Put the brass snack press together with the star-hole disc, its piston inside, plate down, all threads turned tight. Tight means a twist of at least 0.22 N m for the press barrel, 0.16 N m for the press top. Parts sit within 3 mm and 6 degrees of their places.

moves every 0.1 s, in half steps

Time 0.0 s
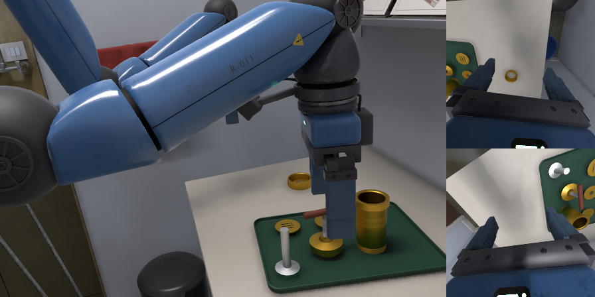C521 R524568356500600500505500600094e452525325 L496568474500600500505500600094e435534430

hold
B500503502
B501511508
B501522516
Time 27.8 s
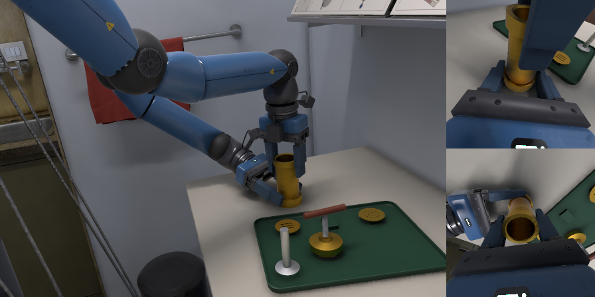C521 R523596449500600500579500438056e463520399 L524610447565534432428500431059e433531476

hold
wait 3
R498500501
hold
R500500500
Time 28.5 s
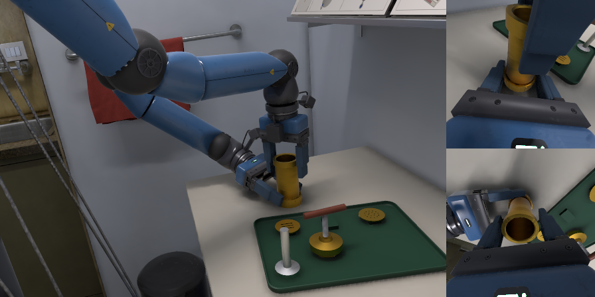C521 R523596449500600500579500439067e463520399 L524610447565534432428500431059e433531476

hold
R500500500500494500500
R500500500500454500500
R500500500500412500500
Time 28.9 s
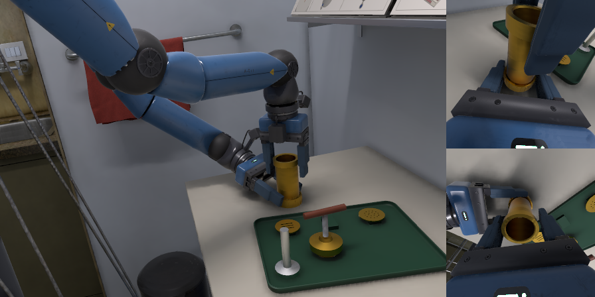C521 R523596449500600500591500459067e463520399 L524610447565534432428500431059e433531476

R500500500500394500500
R500500500500392500500
R500498500500390500500
R500498500500390500500
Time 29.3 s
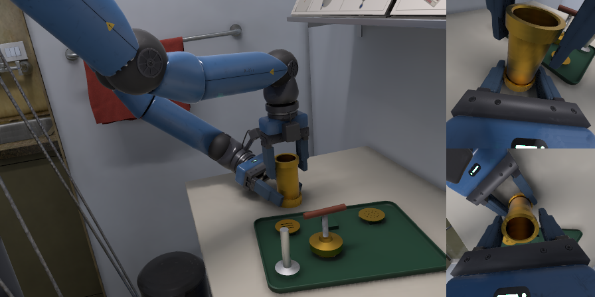C521 R523596449500600500592500540067e463520399 L524610447565534432428500431059e433531476

R500500500500390500500
R500500500500390500500
R500500500500390500500
R500500500500390500500
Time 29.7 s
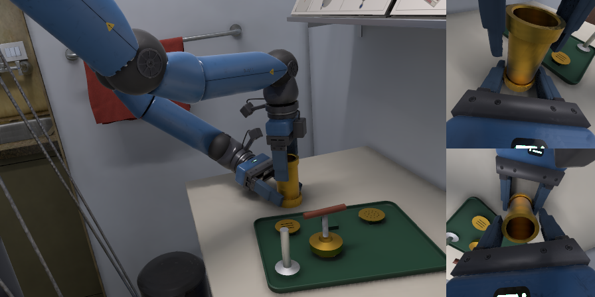C521 R523596449500600500532500595067e463520399 L524610447565534432428500431059e433531476

R500500500500390500500
R500500500500390500500
R500500500500390500500
R500500500500390500500
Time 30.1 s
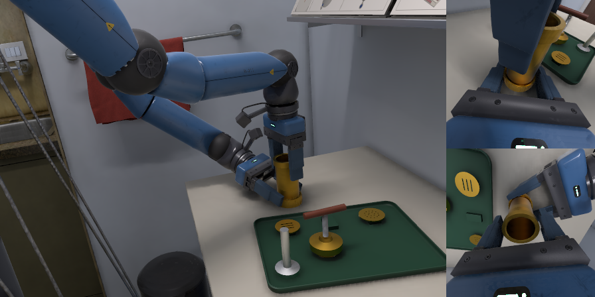C521 R523596449500600500451500587067e463520399 L524610447565534432428500431059e433531476

R500500500500390500500
R500500500500390500500
R500498500500390500500
R500498500499390498500
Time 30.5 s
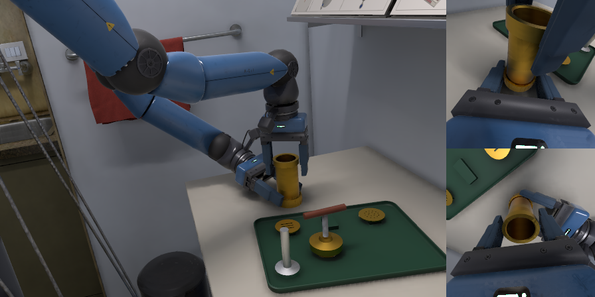C521 R523596449500600500402500522067e463520399 L524610447565534432428500431059e433531476

R502500499499390498500
R500500500500390500500
R500500500500390500500
R500500500500390500500
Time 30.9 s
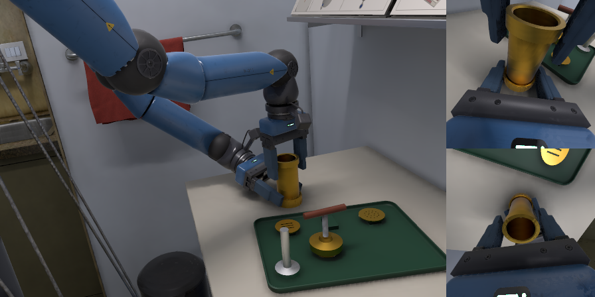C521 R523596449500600500418500442067e463520399 L524610447565534432428500431059e433531476

R500500500500390500500
R500500500500390500500
R500500500500390500500
R500498500500390500500
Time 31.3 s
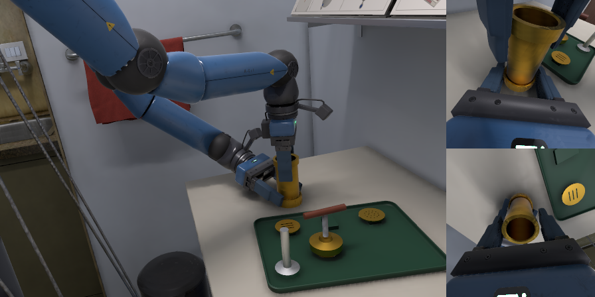C521 R523596449500600500489500401067e463520399 L524610447565534432428500431059e433531476

R500498500500390500500
R500500500500398500500
R500500500502436499500
hold
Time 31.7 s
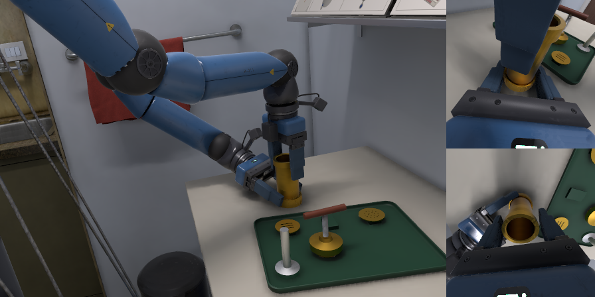C521 R523596449500600501546501411067e463520398 L524610447565534432428500431059e433531476

R500500500500498500500
R500500500500500500479
R500500500
hold
hold
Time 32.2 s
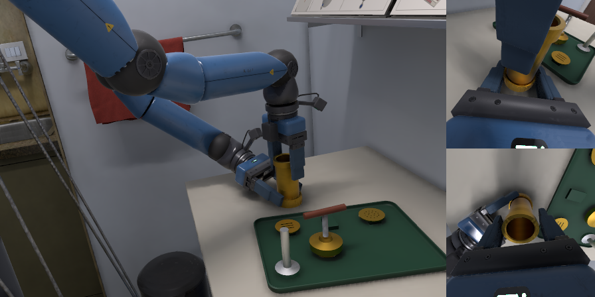C521 R523596449500600501547501412061e463520398 L524610447565534432428500431059e433531476

hold
hold
hold
hold
R502500499500548500500
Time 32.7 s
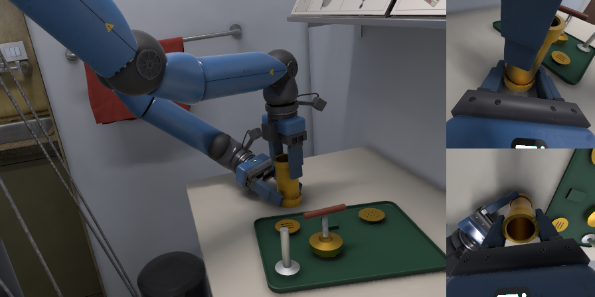C521 R523596449500600501542501409057e463520398 L524610447565534432428500431059e433531476

R502500499500594500500
R502500499500608500500
R500500500500610500500
R500500500501610502500
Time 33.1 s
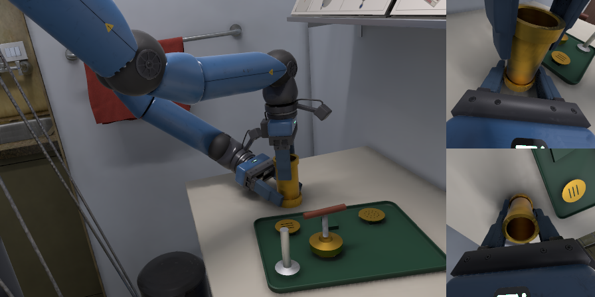C521 R523596449501600500462501407057e463520398 L524610447565534432428500431059e433531476

R500500500501610502500
R500500500501610502500
R500500500501610502500
R500500500500610500500
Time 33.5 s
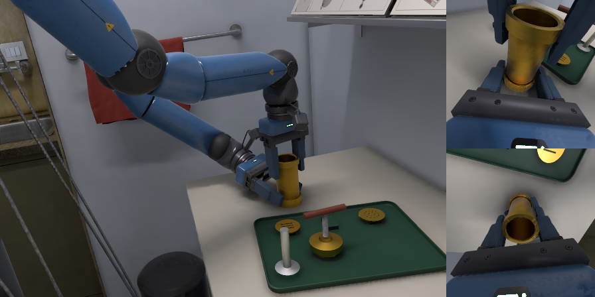C521 R523596449500600500406500466057e463520398 L524610447565534432428500431059e433531476

R502500499500610500500
R502500499500610500500
R500500500501610502500
R500500500501610502500
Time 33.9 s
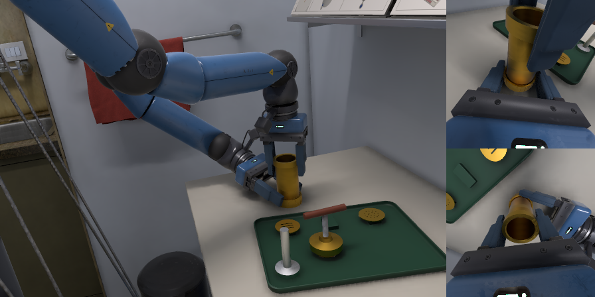C521 R523597449500600500412500547057e463520399 L524610447565534432428500431059e433531476

R500500500501610502500
R500500500500610500500
R500500500500610500500
R502500499503610500500
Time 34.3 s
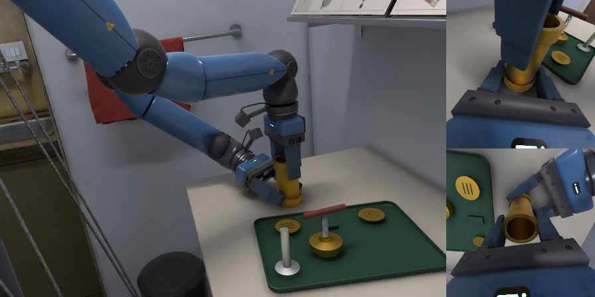C521 R523597449500600500476500597057e463520399 L524610447565534432428500431059e433531476

R502500499503610500500
R502500499500610500500
R501500502500610500500
R500500500500610500500
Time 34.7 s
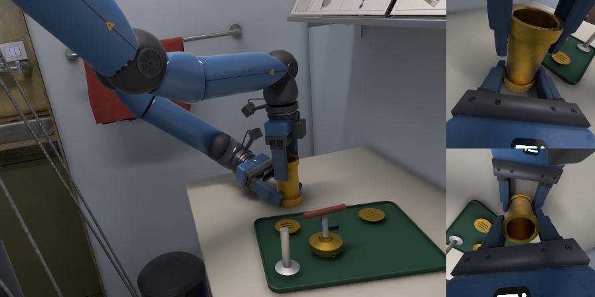C521 R523597449500600500556500583057e463520399 L524610447565534432428500431059e433531476

R502500499502610499500
R502500499502610499500
R502500499502610499500
R502500499500610500500
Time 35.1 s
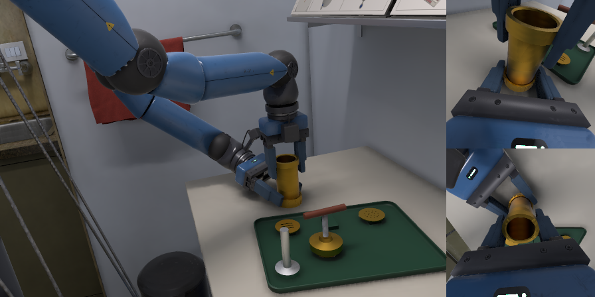C521 R523597449500600500599500514057e463520399 L524610447565534432428501431059e433531476

R502500499500610500500
R502500499502610499500
R502500499502602499511
R502500499500564500500
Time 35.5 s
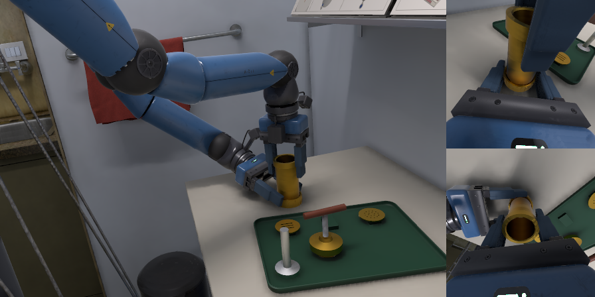C521 R523597449500600501581501441057e463520398 L524610447565534432428501431059e433531476

hold
hold
hold
hold
R498500501499454498500
